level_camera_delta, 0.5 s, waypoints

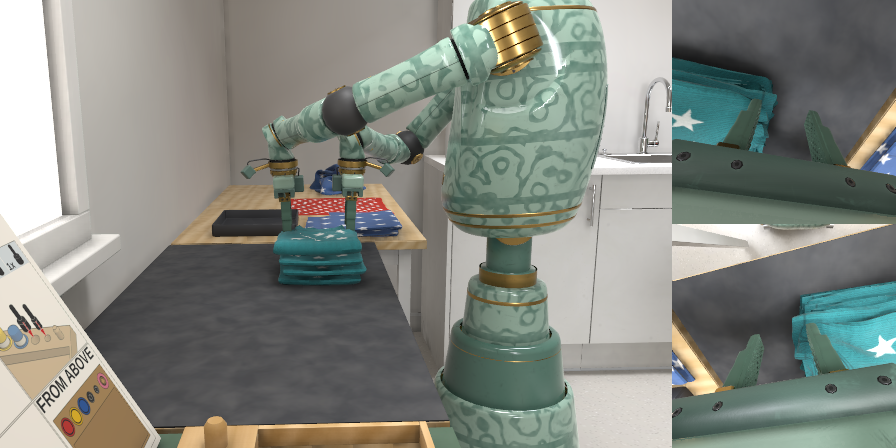R 31 288 1465, -4 100 4, 4 4 -100, 50. L -118 289 1458, 4 100 5, -5 -5 100, 51. Base. Camera 1180, 0 20 98, 100 1 0

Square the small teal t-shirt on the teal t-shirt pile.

R500485503 L500485503 B500500500
